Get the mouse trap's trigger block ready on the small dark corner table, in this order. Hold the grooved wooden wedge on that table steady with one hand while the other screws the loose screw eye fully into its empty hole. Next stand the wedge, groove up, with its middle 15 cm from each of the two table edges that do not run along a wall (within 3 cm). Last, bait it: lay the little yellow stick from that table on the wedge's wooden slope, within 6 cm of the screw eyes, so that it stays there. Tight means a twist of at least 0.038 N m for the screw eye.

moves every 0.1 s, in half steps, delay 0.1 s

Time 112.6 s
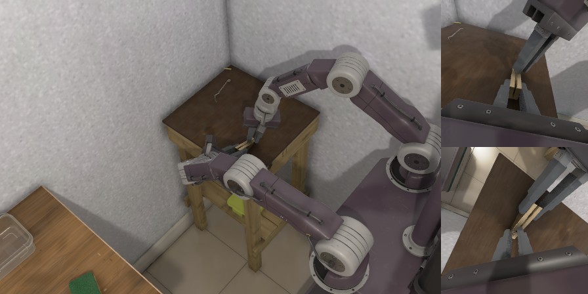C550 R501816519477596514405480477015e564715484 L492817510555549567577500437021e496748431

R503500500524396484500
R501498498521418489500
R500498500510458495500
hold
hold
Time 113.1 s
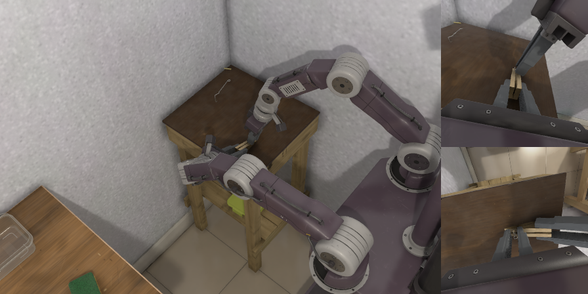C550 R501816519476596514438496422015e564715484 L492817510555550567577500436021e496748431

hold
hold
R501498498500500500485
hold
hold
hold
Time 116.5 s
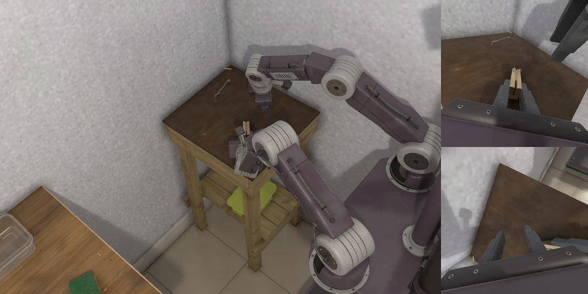C550 R516798545512591539504539408044e561721487 L497816526498550587600500502021e516727441

R512488526511476481500
R508492518513476479500 L503494497
R503494508513476479500 L502482491
R497498500513476479500 L500464482
R495500493511476481500 L498442466
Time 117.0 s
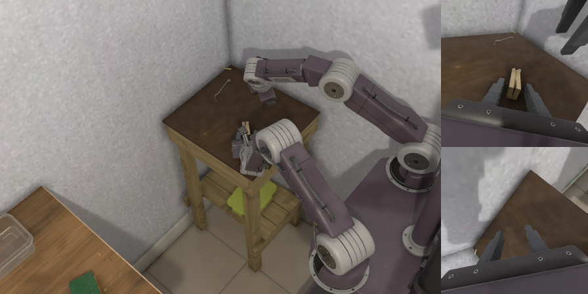C550 R518796550518585550529544415048e560722486 L497816526495550586600500506046e517726441

R492502488511476481503 L488430453
R489504482513478479500 L473430442500502500500
R487506478513478479500 L459436435500504500504
R485508474511476481500 L449444431500504500500
R482508471511476481500 L446448431500504500504
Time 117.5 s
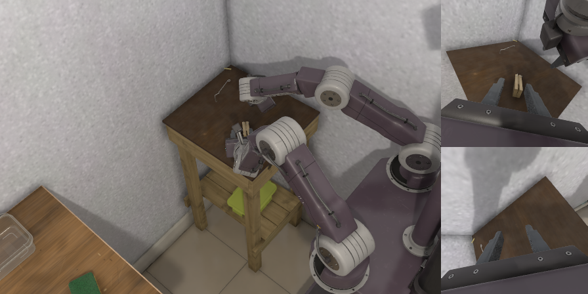C550 R515797547521574563556544430051e555724480 L490799512496550587600500504050e515710425

R482510471511476481500 L444450433500504500500
R482510471511476481500 L444450433500504500500
R482510471511476481500 L443450432500504500500
R484510470511476481500 L444448430500504500504
R485510471511476481500 L443448432500504500500
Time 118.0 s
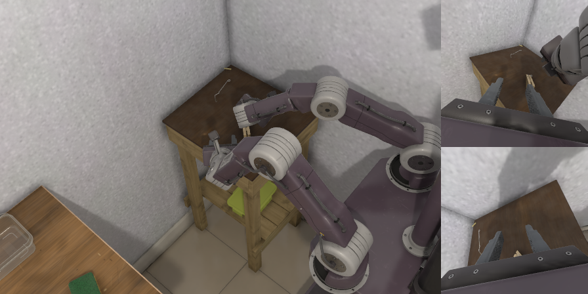C550 R510800540519565574575539447051e552726474 L477787496499550587600500501052e512705414

R484510473511476481500 L444450433
R484510473510476479500 L444450433500504500500
R484510473510476479500 L446452434500504500504
R484510473511476481500 L452456439
R484510473511478481500 L463464451500502500500
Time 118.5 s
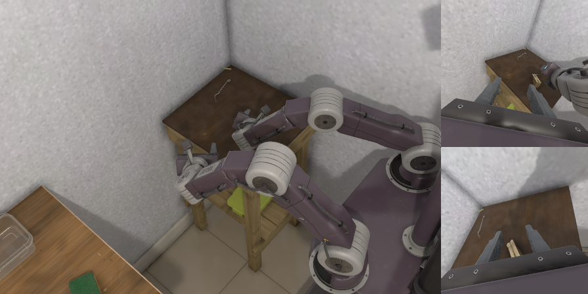C550 R505803532512553584592526471051e548730466 L460773477502550587600500498060e508703400

R485510471511478481500 L475474468
R485510471511476481500 L486484483
R484510473511476481500 L495492493
R485510474511478481500
R486508477510480482500
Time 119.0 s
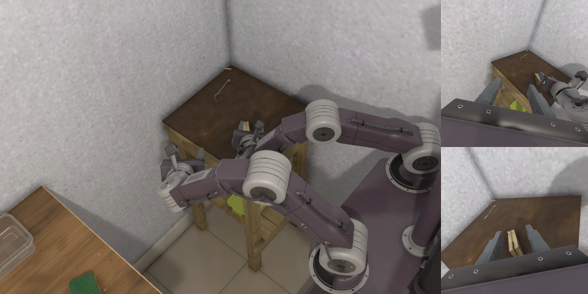C550 R500806525502542591599510493051e546735460 L455769471503550587600500497060e507703398

R489506482508482485500
R493504486505488491500
R498502493502492494500
R500500497
hold
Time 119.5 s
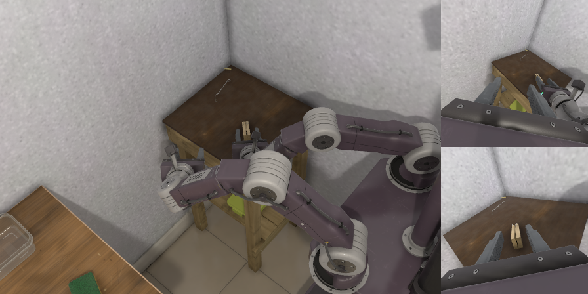C550 R497807521495538592600500505051e545736457 L455769471503550587600500497060e507703398

hold
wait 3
R504496501
L503496503
hold
L503498500
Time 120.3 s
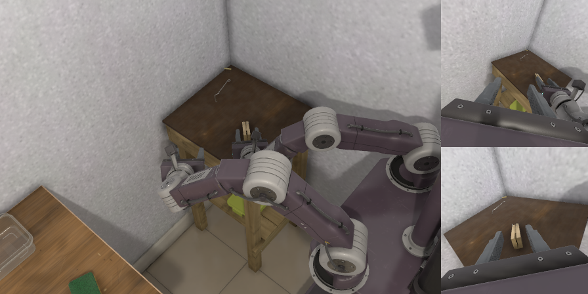C550 R497807521495538592600500506051e545736457 L455769471503550587600500497060e507703398

hold
R502500501500500500496 L503498500
R502508504
R501518508500502500491
R501530514
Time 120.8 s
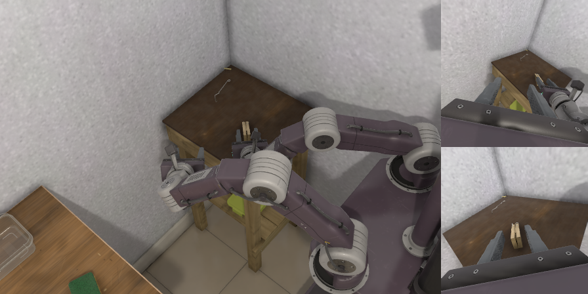C550 R497809522495538592600500506042e545736458 L455769471503550587600500497060e507703398

R501538517
R500534516
R499524510
R502512504
R502502501500500503497
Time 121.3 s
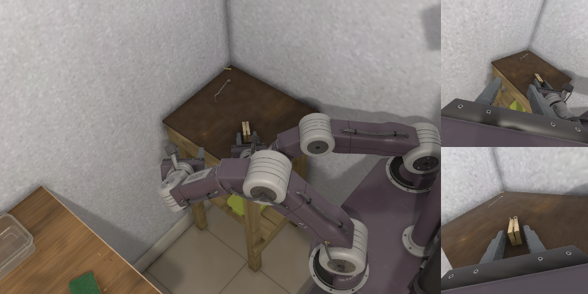C550 R497817525496538593600500505042e543744460 L455769471503550587600500497060e507703398

R503498500
R503498500500500500461
hold
hold
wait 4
R502490507
